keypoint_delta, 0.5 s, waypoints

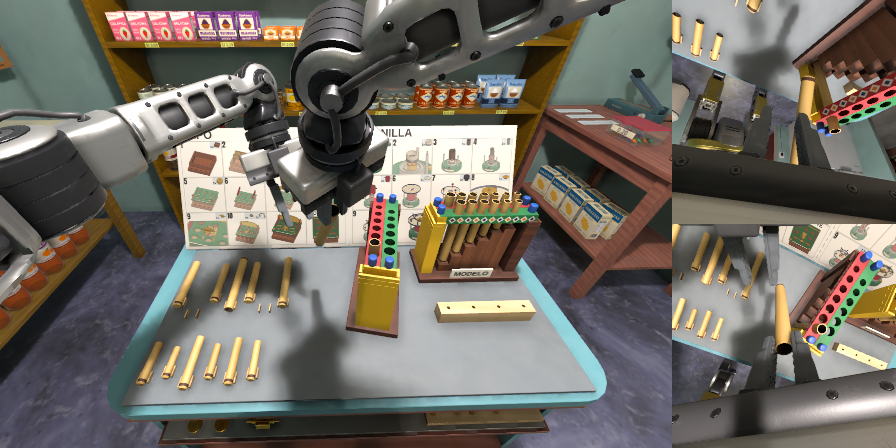R -5 233 319, -3 92 39, 79 -22 58, 18. L -65 299 393, 30 88 -38, 91 -15 39, 27. Base. Head 0 39. Camera 552, 0 63 78, 100 0 0

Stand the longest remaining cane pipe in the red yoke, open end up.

R572406584544512418516521432 L425597489452530596444525618 B500500500
